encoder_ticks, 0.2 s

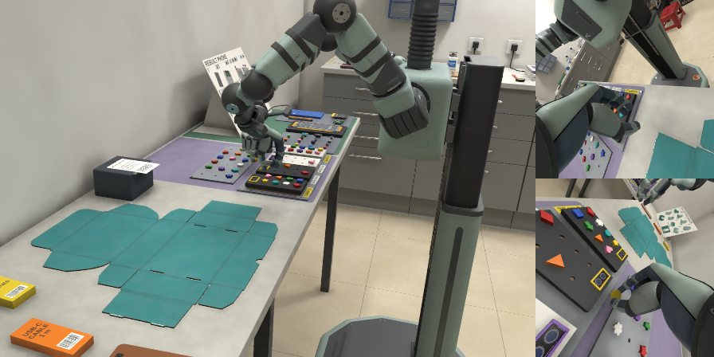R joints 116 12 51 91 15 -26 -84, 485 51 46, 1 0 -100, 1 100 0, 6, tips 13 25 104, 13 51 105, 6 37 56, -9 35 50. L joints 150 18 -24 107 -41 -66 -115, 373 286 115, -1 0 -100, 51 86 0, 21, tips 12 -23 105, 20 -56 105, 5 -56 106, -8 -34 55. Torso joints 686. Base. Camera 48 1477 557, 25 -90 -36, -96 -28 4
3364,2184,2623,3078,2213,1752,1097,6,13,25,104,13,51,105,6,37,56,-9,35,50,3751,2253,1780,3261,1583,1295,736,21,12,-23,105,20,-56,105,5,-56,106,-8,-34,55,686,0,0,2048

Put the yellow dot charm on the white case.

3407,2270,2610,3238,2220,1816,1090,0,14,32,102,14,44,103,6,37,55,-9,35,49,3750,2252,1780,3261,1583,1296,735,21,12,-23,105,20,-56,105,5,-56,106,-8,-34,55,687,0,0,2048
